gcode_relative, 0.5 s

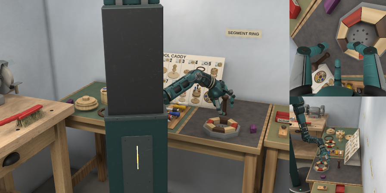R 245 -448 93, 13 -40 -91, -1 92 -40, 58, tips 0 -38 153, 32 18 152, -33 19 153. Base. Camera -1321 22 760, 94 -4 -35, -6 -100 -2

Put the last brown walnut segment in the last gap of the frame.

G91 G1 X-11.1 Y38.2 Z18.7 A-16.7 B-4.6 C0.7 S58.5
